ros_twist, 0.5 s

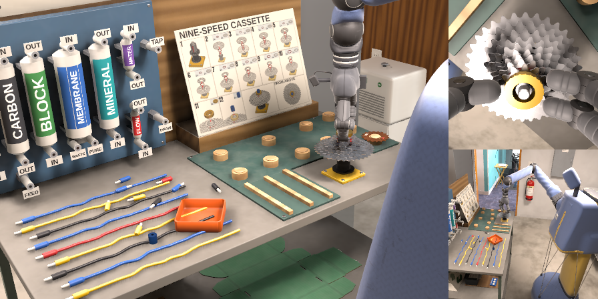R 583 -497 935, -1 0 -100, 51 -86 -1, 42, tips 0 -33 159, 15 31 160, -15 31 160. Camera -172 675 1521, 65 -64 -41, -72 -69 -5

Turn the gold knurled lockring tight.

twist: {linear: {x: 0.000, y: 0.000, z: 0.000}, angular: {x: 0.00, y: 0.00, z: 0.00}}
gripper: {position: 0.014}
thumb: {thumb_x: 0.000, thumb_y: 0.036, thumb_z: -0.011}
index: {index_x: 0.000, index_y: -0.032, index_z: -0.007}
middle: {middle_x: 0.000, middle_y: -0.032, middle_z: -0.008}
